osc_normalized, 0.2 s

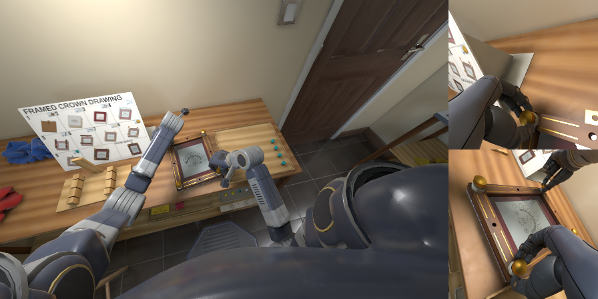R 378 -57 855, 0 0 -100, 72 69 0, 26, tips 15 26 124, 24 67 125, 6 67 125, -10 41 60, -21 40 55. L 593 158 854, 0 0 -100, -67 -75 0, 15, tips 15 -31 124, 25 -61 125, 5 -61 125, -10 -42 56, -22 -42 51. Base. Head -13 57. Camera 99 -16 1467, 53 -12 -84, -22 -97 0

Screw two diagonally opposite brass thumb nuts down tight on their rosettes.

[0.000, 0.003, 0.004, -0.003, -0.004, 0.569, 0.48, 0.000, 0.000, 0.000, 0.000, -0.010, 0.000, 0.000, -0.007, 0.000, 0.000, -0.007, 0.015, -0.001, -0.003, 0.009, 0.000, 0.000, 0.000, 0.000, 0.000, 0.000, 0.99, 0.000, 0.000, 0.000, 0.000, 0.000, 0.000, 0.000, 0.000, 0.000, 0.000, 0.000, 0.000, 0.000, 0.000, 0.000, 0.000, 0.000, 0.000, 0.000, 0.000]
